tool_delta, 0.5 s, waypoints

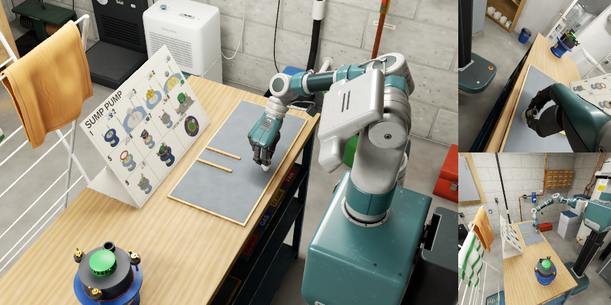R 99 1136 1140, 0 100 1, -60 1 -80, 12, tips 15 34 124, 24 61 125, 6 61 125, -9 41 57, -21 40 52. Base. Camera 1194, -1 70 72, 100 1 0

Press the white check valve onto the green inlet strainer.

R489575463500500500488t502514496i499494498m500493497r499503498l500501499 B500500500
